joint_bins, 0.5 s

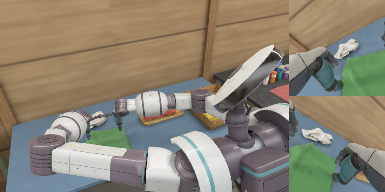R joints 98 -2 -88 69 39 -82 83, 808 253 921, 0 0 -100, 99 -15 0, 36, tips 21 30 153, 30 86 155, 6 86 154. L joints 122 62 -121 91 58 -38 60, 819 468 929, 6 -2 -100, -98 -18 -5, 61, tips 22 -17 153, 30 -98 155, 6 -98 154. Torso joints 485. Base. Camera -343 499 1898, 78 -29 -55, -38 -93 -4

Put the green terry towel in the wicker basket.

123 127 126 135 122 123 139 77 128 128 128 128 128 128 128 128 128 124 123 123 115 188 155 29 130 128 128 128 128 128 128 128 128 128 128 128 128 128
